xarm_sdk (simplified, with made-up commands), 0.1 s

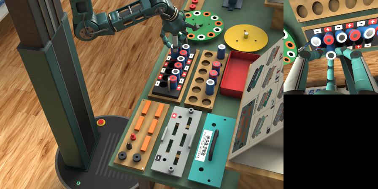R 353 147 101, 0 -1 -100, -72 -70 1, 26, tips 0 -21 152, 19 11 152, -18 10 152. Base. Camera 563 -1014 1114, -21 64 -74, 97 22 -8
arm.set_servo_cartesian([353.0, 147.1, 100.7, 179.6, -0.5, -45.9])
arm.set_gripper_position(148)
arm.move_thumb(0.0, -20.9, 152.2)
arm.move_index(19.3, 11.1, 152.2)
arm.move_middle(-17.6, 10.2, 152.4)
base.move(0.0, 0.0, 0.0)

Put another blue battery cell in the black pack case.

arm.set_servo_cartesian([352.5, 146.8, 94.5, 179.7, -0.5, -45.9])
arm.set_gripper_position(64)
arm.move_thumb(0.0, -4.6, 144.4)
arm.move_index(-0.8, -0.3, 140.4)
arm.move_middle(2.5, -1.3, 139.9)
